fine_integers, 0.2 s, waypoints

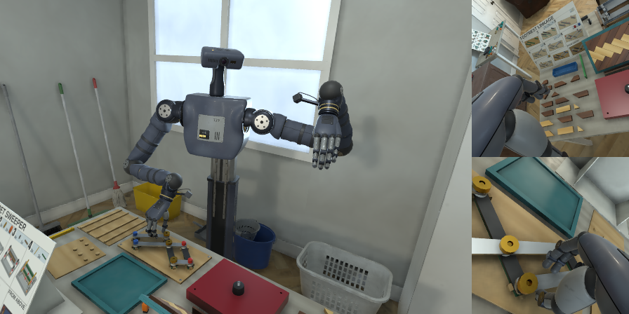R 364 -124 46, 0 0 -100, 95 -30 0, 30, tips 15 24 124, 24 69 125, 6 69 125, -10 40 66, -21 39 59. L 409 455 470, 0 0 -100, -100 0 0, 96, tips 15 12 123, 21 -106 124, 4 -106 125, -13 -107 122, -28 -104 102. Base. Camera 1260 415 718, -92 -24 -30, -27 96 6
36393,-12362,4642,-25256,-18587,7,3033,1526,2394,12439,2373,6915,12507,615,6939,12465,-1025,4011,6568,-2118,3915,5950,40904,45459,46988,22207,-22205,5,9600,1502,1198,12309,2111,-10565,12424,400,-10619,12530,-1256,-10691,12154,-2816,-10436,10223,0,0,0

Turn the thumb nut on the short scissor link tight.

36304,-12438,4669,-25264,-18600,-20,3075,1589,2414,12432,2334,6966,12509,614,7013,12563,-1033,4003,6537,-2153,3923,5962,40815,45395,47025,22210,-22213,2,9600,1502,1197,12309,2111,-10565,12424,400,-10618,12530,-1256,-10691,12154,-2816,-10436,10223,24,0,4
